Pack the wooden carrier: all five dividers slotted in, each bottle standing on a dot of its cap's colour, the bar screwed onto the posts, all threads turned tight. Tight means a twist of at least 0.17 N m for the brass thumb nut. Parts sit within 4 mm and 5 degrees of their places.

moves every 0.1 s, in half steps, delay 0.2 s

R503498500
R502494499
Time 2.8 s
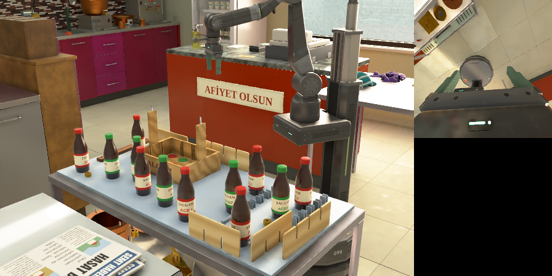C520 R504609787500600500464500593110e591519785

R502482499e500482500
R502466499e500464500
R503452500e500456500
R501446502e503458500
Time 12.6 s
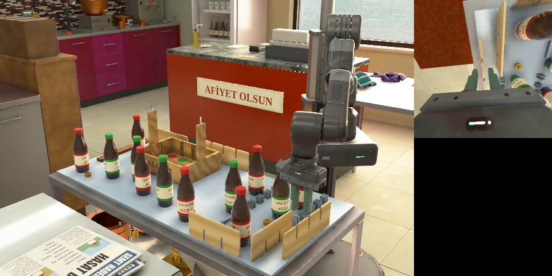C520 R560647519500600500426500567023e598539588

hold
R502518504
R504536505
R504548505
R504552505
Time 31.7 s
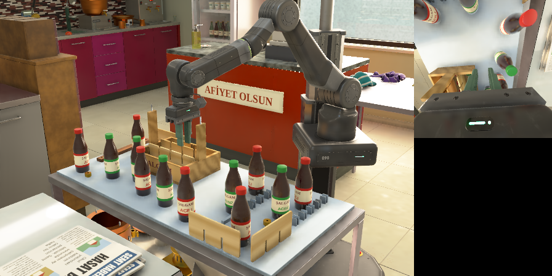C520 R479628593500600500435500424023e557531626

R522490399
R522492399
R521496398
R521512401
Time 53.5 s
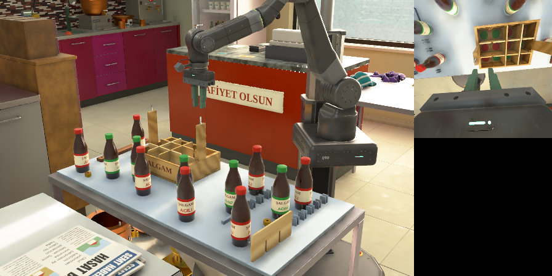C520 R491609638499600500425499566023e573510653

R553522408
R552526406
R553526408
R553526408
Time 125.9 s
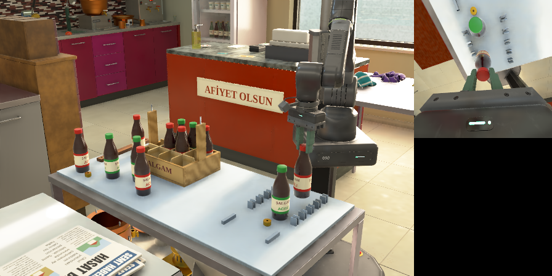C520 R572625577500600500443500582028e609503634

R427442555500526500500
R424446556500526500500
R424448556500528500500
R426446557502528501500
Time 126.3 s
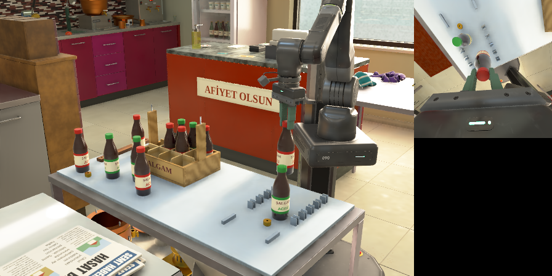C520 R557610588500600500458500591028e609500646

R424446556502526501500
R424446556499526502500
R424448556499528502500
R426446557502528501500
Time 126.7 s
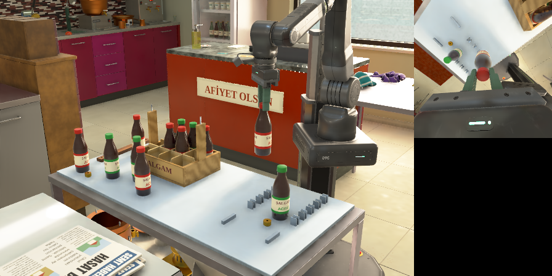C520 R540598600500600500478500597028e606499651

R427446555502526501500
R425446554500526500500
R424446556500528500500
R426446557500528503500
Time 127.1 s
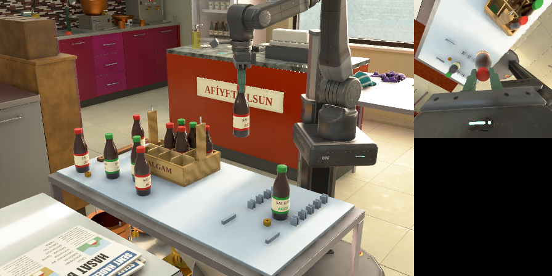C520 R523587612500600500498500600028e601499654

R427446555500526503500
R427448555500526500500
R424454556500528500500
R425464554502526501500
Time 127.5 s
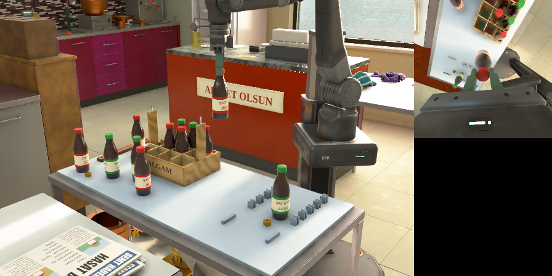C520 R506575625500600500519500598028e593501654

R434478548502524501500
R450508538499518502500
R465540527499512502500
R484572515502508501500
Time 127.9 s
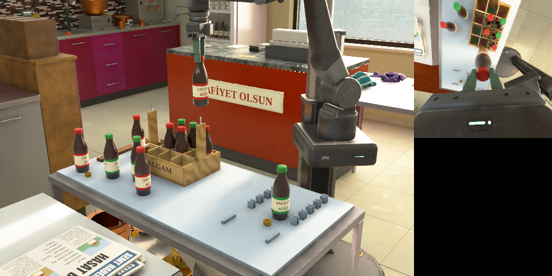C520 R490568636500600500538500592028e581506654

R495594506
R501604498500500500500
R501604498
R503602500
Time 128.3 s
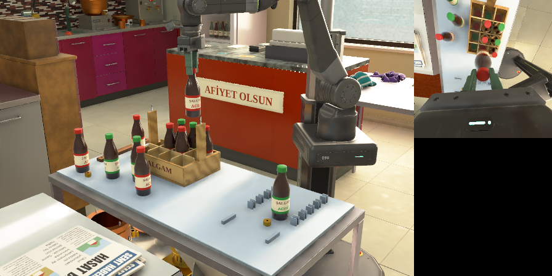C520 R485582640500600500544500590028e575508654

R503594500
R503570500
R503546500
R504522501
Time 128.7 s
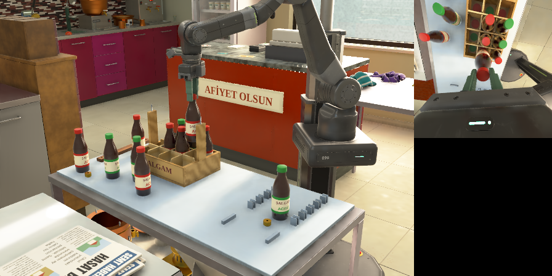C520 R484605640500600500544500590028e570512652

hold
hold
hold
hold
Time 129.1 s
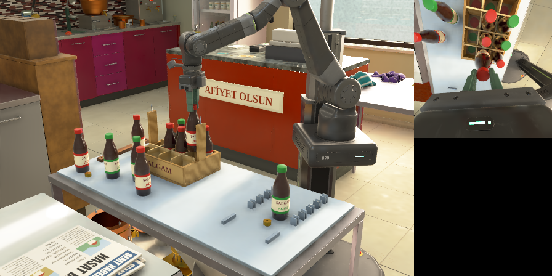C520 R485612640500600500544500590028e568513652

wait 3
R504498498
hold
hold
R500496500
R500502500
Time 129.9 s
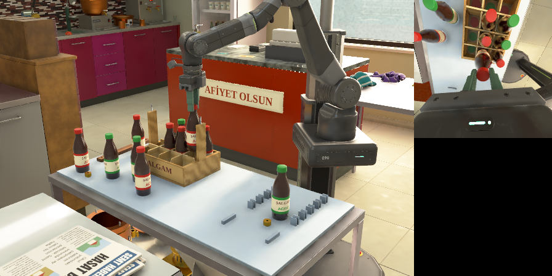C520 R485612640500600500544500590028e568513651

R502514501
R502522501
R500524500
R503528500
R503538500
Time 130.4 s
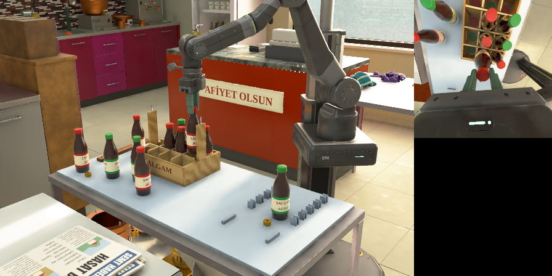C520 R485615640500600500544500590028e567514651

R503546500
R500552500
R502552501
R504546501
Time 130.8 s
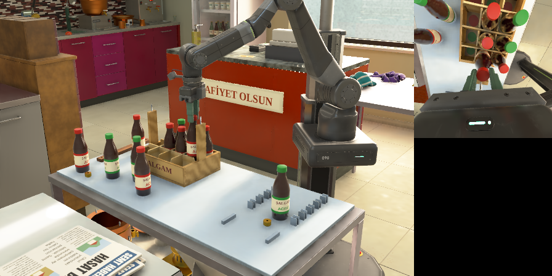C520 R484624640500600500544500590028e563516650

R503534500
R503524500
R503516500500500500515
hold
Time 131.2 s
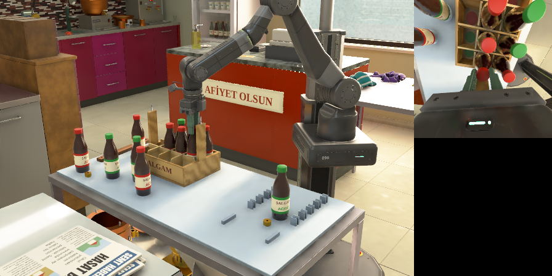C520 R484634640500600500544500590028e559520648

hold
hold
hold
hold
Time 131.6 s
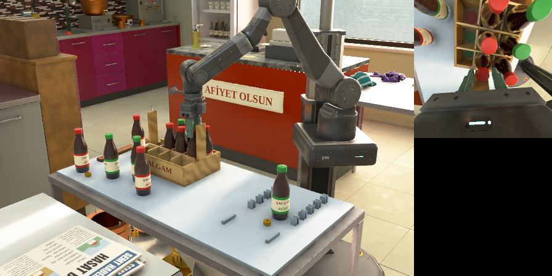C520 R485636640500600500544500590043e558521648

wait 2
R502480501
R502456501
R503430500
R505412496500498500500
R512408487500494500500
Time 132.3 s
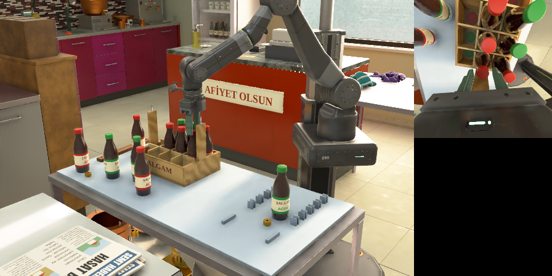C520 R484632640500600500544500590043e560519649

R522418477500490500500
R538442459500484500500
R553468442500478500500
R564490428500472500500
